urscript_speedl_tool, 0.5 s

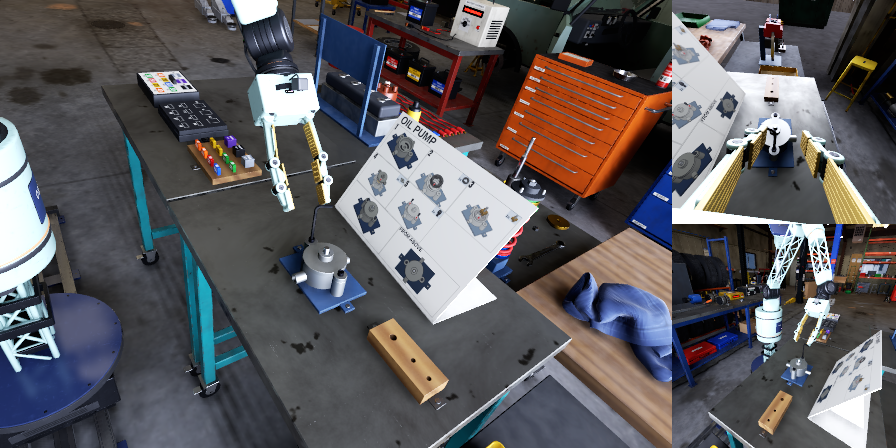R 9 463 685, 34 70 -62, -88 1 -47, 67. Base. Camera 631, 10 61 79, 99 -16 0

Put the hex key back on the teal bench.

speedl(in_tool([-0.091, -0.067, 0.005, -0.40, 0.00, 0.39]), a=5)
rq_move(203)
set_base([0.000, 0.000, 0.002])
